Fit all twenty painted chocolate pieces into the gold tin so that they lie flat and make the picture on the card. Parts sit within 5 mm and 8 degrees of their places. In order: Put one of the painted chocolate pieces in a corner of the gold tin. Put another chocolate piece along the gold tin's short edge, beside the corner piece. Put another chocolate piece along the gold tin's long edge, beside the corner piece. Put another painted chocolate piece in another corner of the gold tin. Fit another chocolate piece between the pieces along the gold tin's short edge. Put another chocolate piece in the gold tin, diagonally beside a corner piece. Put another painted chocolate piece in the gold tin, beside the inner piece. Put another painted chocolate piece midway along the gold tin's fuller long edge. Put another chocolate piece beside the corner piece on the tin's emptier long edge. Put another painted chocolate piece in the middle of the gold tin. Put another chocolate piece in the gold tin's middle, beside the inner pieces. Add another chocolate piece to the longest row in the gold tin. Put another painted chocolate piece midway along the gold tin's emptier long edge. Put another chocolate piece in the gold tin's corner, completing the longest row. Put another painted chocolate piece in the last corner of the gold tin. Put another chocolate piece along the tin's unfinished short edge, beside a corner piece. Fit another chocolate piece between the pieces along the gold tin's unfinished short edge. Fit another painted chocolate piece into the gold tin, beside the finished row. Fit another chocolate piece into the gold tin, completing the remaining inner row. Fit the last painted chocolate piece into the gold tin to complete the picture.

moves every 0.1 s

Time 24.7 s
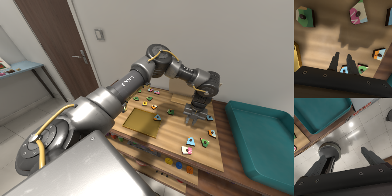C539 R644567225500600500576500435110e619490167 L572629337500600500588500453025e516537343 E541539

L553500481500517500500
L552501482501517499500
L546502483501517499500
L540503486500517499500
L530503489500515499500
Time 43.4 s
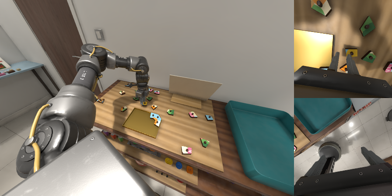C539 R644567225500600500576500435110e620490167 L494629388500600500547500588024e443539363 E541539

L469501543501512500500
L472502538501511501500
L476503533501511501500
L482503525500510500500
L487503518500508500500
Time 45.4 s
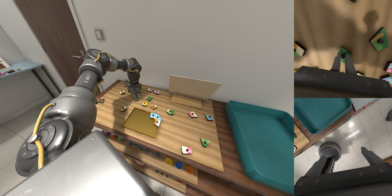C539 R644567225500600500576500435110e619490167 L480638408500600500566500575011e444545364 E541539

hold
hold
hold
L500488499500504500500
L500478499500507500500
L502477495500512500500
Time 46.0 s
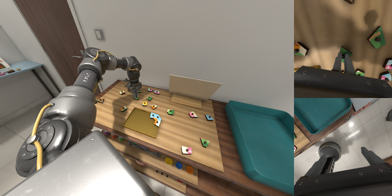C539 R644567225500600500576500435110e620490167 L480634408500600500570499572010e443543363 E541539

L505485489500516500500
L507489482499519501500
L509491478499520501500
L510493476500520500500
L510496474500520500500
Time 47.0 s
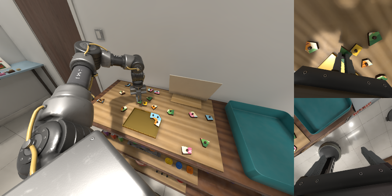C539 R644567225500600500576500435110e619490167 L489628387500600500599500514010e438536361 E541539

L510500473500520499500
L510500474500520499500
L511500474500520500500
L511499474500520500500
L511500473500520500500
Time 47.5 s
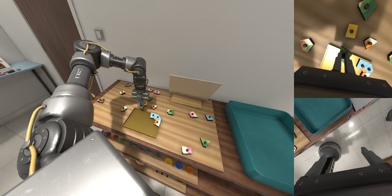C539 R644567225500600500576500435110e620490167 L494628374500600501598500479010e439535361 E541539

L511500474499520500500
L511500474499521500500
L511499474499521500500
L510500473500520500500e512493500
L510500473500520500500
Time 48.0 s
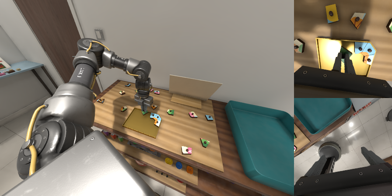C539 R644567225500600500576500435110e620490167 L499628361500600500584500446010e444533361 E541539

L510500474500520500500
L511499474500520500500
L511500474499520500500
L511500474499520500500
L510500474500520500500
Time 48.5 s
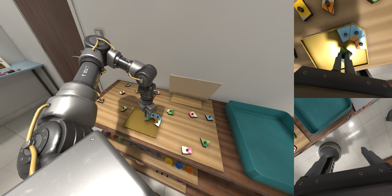C539 R644567225500600500576500435110e619490167 L504627348500600500561500421010e451531362 E541539

L510500473500520500500
L510501473500520500500
L511502474499520500500e525496498
L511502475499521500500
L510502477500520500500
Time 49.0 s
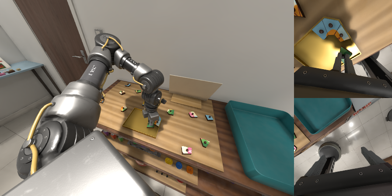C539 R644567225500600500576500435110e619490167 L509628335500600500530500405010e463530361 E541539

L508502480500520500500
L505502485500518500500
L504502489499515500500
L502502494499508499500
L501503498
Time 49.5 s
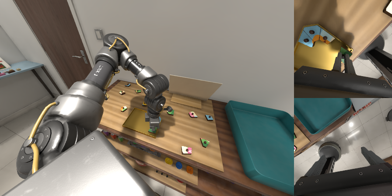C539 R644567225500600500576500435110e619490167 L512629328500600500503500400010e470530361 E541539

L500503500
L500502500500500500500
L500500500
hold
hold
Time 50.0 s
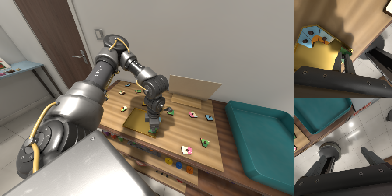C539 R644567225500600500576500435110e619490167 L512630328500600500502500400010e470531361 E541539

L499505500
L499510500500501500500
L499513500
L501511500
L501509499
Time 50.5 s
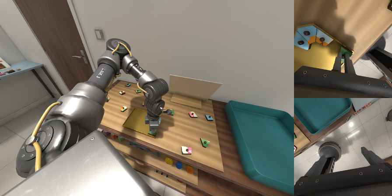C539 R644567225500600500576500435110e619490167 L512635328500600500502500400010e471535362 E541539

L501507498
L501505498
hold
hold
L499500500
hold
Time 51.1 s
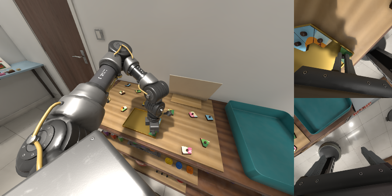C539 R644567225500600500576500435110e619490167 L513636327500600500502500400010e472537362 E541539

hold
hold
L500500500500500500514
hold
hold
hold
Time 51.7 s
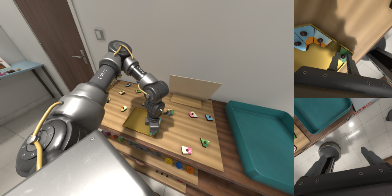C539 R644567225500600500576500435110e619490167 L512636327500600500502500400024e472537362 E541539

hold
hold
L500491500500497500500e500489497
L498483501500493500500
L491481508500489500500
L482486518500486501500
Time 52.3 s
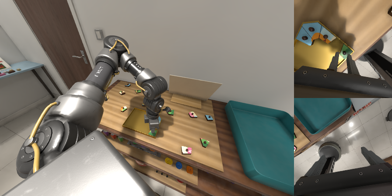C539 R644567225500600500576500435110e619490167 L510631330500600500512500401024e469532361 E541539

L470492529500483501500
L462496535500482500500
L458498538500482500500e436506498
L458499538500482500500e439507494
L458500538500482500500e442509491
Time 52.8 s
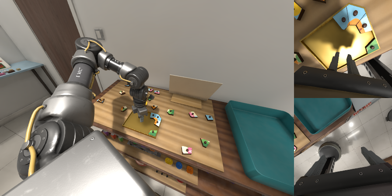C539 R644567225500600500576500435110e620490167 L492629347500600499542499409024e441533361 E541539

L459500538501482500500
L458500540501482501500
L457500540500482501500
L458500539500482501500
L459501538501482500500
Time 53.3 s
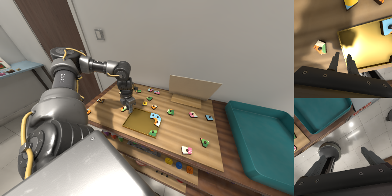C539 R644567225500600500576500435110e620490167 L471629366500600499568499426024e417540355 E541539

L464502535501482501500e474510489
L469503530501483501500e484506492
L477503523501485501500
L483503517501487500500
L491503509500492500500
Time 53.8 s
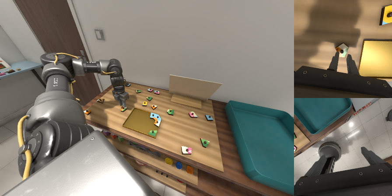C539 R644567225500600500576500435110e619490167 L458631378500600500584500446024e408545351 E541539

L497503503
L500502500
hold
hold
L500500500
hold
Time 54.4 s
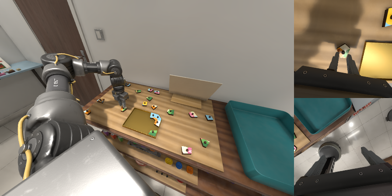C539 R644567225500600500576500435110e620490167 L458632379500600500585500447024e408545351 E541539

L501505500
L501512501
L501516501
L500514501
L500509500501500500500
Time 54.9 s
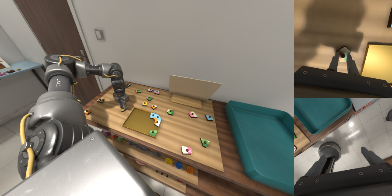C539 R644567225500600500576500435110e620490167 L458637379500600500585500447024e409547352 E541539

hold
hold
hold
L500499500500500500484
hold
L500500500
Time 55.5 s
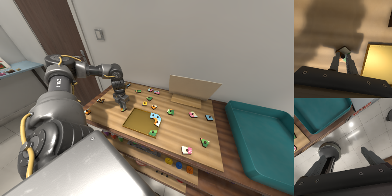C539 R644567225500600500576500435110e620490167 L458638379500600500585500447014e409547352 E541539

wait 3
L500500500500500500497
hold
hold
L500489500500503500500
L502478499500507500500
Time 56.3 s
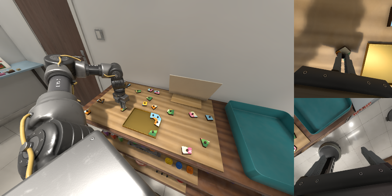C539 R644567225500600500576500435110e620490167 L459635379500600500584500445010e409547351 E541539

L509474493500511500500
L518480486500513500500
L529487478500514500500
L538492472500515500500
L542496468499515501500
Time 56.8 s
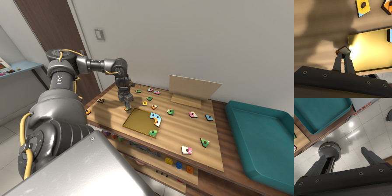C539 R644567225500600500576500435110e620490167 L471627369500600501569501427010e414542353 E541539

L543499466499516500500
L543500466499516500500e540484513
L543500466500516500500
L543499467500515500500
L544500466499515499500
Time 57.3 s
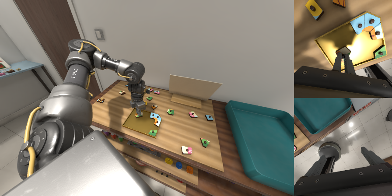C539 R644567225500600500576500435110e619490167 L492627353499600501547501412010e435534360 E541539

L544501466499516499500
L542502467500516499500e555491504
L538502471500516500500
L532503475499515500500
L524503481499514500500
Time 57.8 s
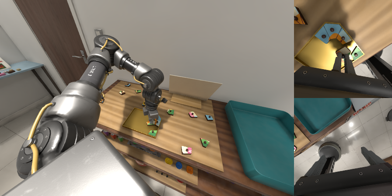C539 R644567225500600500576500435110e619490167 L510628339499600500522500402010e460531362 E541539

L517503486500512499500
L510503493500507499500
L503503497
L500503500
hold
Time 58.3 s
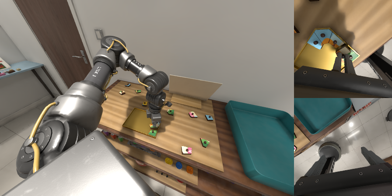C539 R644567225500600500576500435110e619490167 L514630336500600500513500401010e467532362 E541539

hold
hold
L500504500
L500509500
L500512500
L500512500
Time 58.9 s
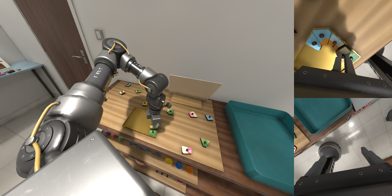C539 R644567225500600500576500435110e619490167 L514633336500600500513500401010e467535362 E541539

L501510499
L501507498
L501504498
L500502499
L500501500
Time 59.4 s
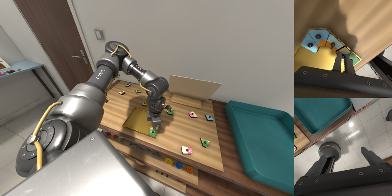C539 R644567225500600500576500435110e619490167 L514636335500600500514500401010e469537363 E541539

hold
hold
hold
L500500500500500500514
hold
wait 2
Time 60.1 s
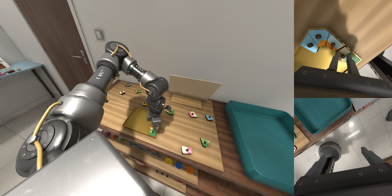C539 R644567225500600500576500435110e619490167 L514636335500600500514500401024e469537363 E541539

hold
hold
L500491500
L498483501
L486480506500496498500e475485498
L472485513501491497500
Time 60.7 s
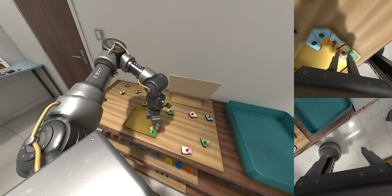C539 R644567225500600500576500435110e619490167 L513631336501600500515500401024e465534362 E541539

L458490521501486495500
L450495526501484494500
L447499528502483494500
L447500528503482494500e418518483
L447500527503482494500e420521475
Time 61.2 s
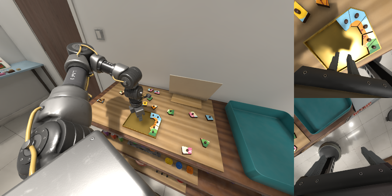C539 R644567225500600500576500435110e620490166 L490629348510599504541500409024e428539359 E541539

L446499526503482495500
L445500526504483495500
L445500526504483496500
L450500523503485497500
L455500518502486498500
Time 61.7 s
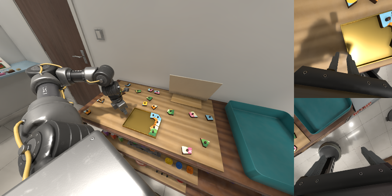C539 R645567225500600500576500435110e620490167 L464629361517598513565499424024e394555341 E541539

Re501500500 L458500514502487499500e469523469
L458500511501488500500e473512471
L458499509501489501500e477502473
L456499507501489501500e478499472
L449500506500487501500e477496468
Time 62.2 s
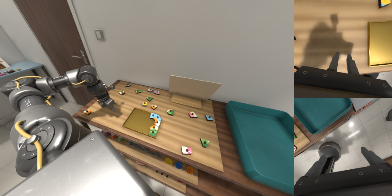C539 R644568225500600500576500435110e620490167 L442629366515597518579500439024e380562326 E541539

L443500506499485501500e477492465
L440499506499484501500e479485464
L438499507500484501500e482478465
L439500507501484500500e485473466
L442501507502485500500e489475471
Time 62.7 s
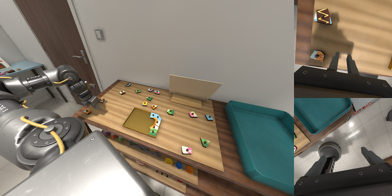C539 R644567225500600500576500435110e620490167 L413628369509598520592499462024e370553309 E541539

L448502506502487500500
L457503505502489500500
L466504504501491500500
L476503503501494501500
L489504502
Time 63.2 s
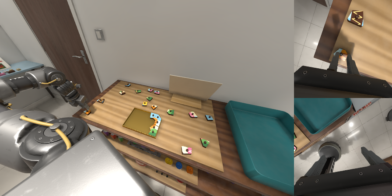C539 R644567225500600500576500435110e620490167 L393630372505597524598500479024e368549301 E541539

L497504500500499500500
hold
hold
hold
hold
L501508500
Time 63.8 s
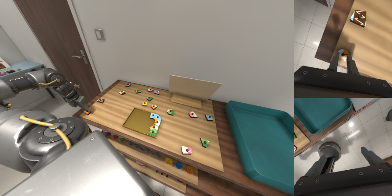C539 R644567225500600500576500435110e620490167 L392631372505597524598500480024e368549301 E541539

L502516500
L502517500
L501511500
L500505500
hold
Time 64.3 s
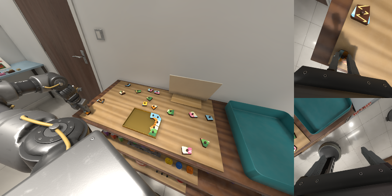C539 R644567225500600500576500435110e620490167 L392637372505597524598500480024e368550302 E541539

hold
L500500500500500500484
hold
hold
hold
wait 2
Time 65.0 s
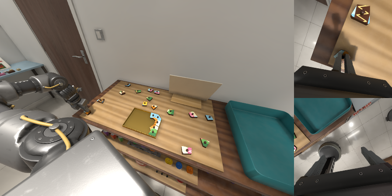C539 R644567225500600500576500435110e620490167 L392637372505597524598500480010e368550302 E541539

L500500500500500500497e500505500
Le498510497
Le498514497
Le499513499
L500493500
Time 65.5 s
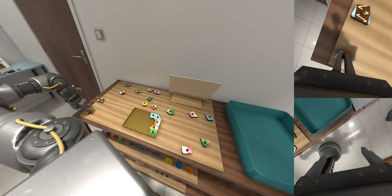C539 R644568225500600500576500435110e620491167 L392637372505597524598500480010e368556301 E541539

L500481500
L509475503
L522477509500502500500
L538484516500504500500
L548490521500504500500
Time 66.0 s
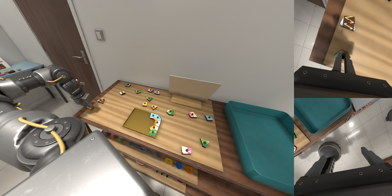C539 R644568225500600500576500435110e620491167 L402628377506597524597500477010e369554306 E541539

L555495524500504500500
L557499524500504500500e526508547
L558501520500504500500
L559501516500503500500
L559500506
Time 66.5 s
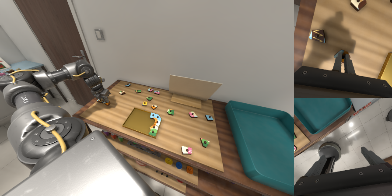C539 R644567225500600500576500435110e620490167 L431627386507597523596500471010e381556327 E541539

L559500496500500500500
L547500490500499500500
L530500490
L516501492
L511500493500499499500
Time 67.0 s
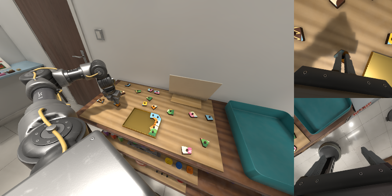C539 R644567225500600500576500435110e620490167 L448627382507597523596500472010e391557339 E541539

L510499494500499500500e505500505
L510498494e505499505
L511499494500499500500e505499505
Re501501500 L511500494e506490506
L510500494
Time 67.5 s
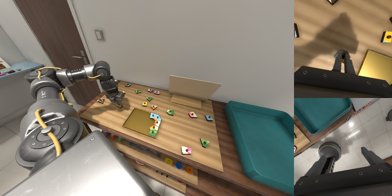C539 R644568225500600500576500435110e620491167 L453628380507597523596500473010e393558341 E541539

L512498493500499500500
L525498484500498500500
L540498474500496501500
L549500468499496501500e545474530
L552500467499496500500e554471530
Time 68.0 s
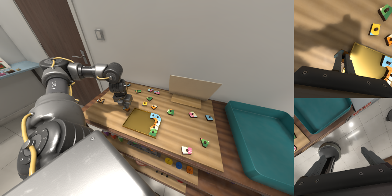C539 R644567225500600500576500435110e620490167 L469627369505597524598500478010e406549350 E541539

L552500469500495500500e563467529
L553500469500495500500e573470527
L554500472499495500500e576476522
L556501475499495499500e578482515
L553502480499496499500e572485508
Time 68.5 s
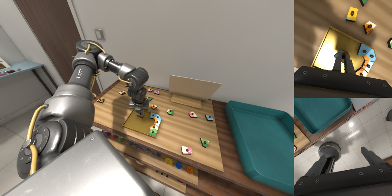C539 R644567225500600500576500435110e620491167 L496627355503597524599500487010e441536361 E541539

L546503483500497500500e565483502
L535503488500497500500e552485497
L527502491
L516503495
L507504497
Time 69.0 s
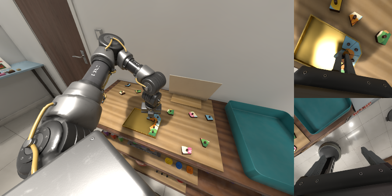C539 R644567225500600500576500435110e620491167 L510629351502597524599501490010e465530361 E541539

L501503500500499499500
hold
hold
hold
L499505500
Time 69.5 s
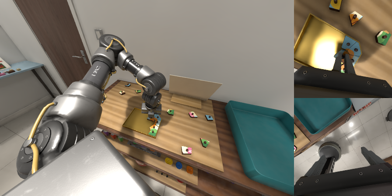C539 R644567225500600500576500435110e620491167 L510629351502597524600500491010e465531361 E541539

L499510500
L499513500
L500512500
L501510501
L503507501
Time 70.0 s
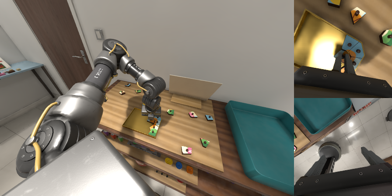C539 R644567225500600500576500435110e620491167 L510635351502597524600500491010e467535362 E541539

L502504500
L501502500
hold
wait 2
L500500500500500500514
hold
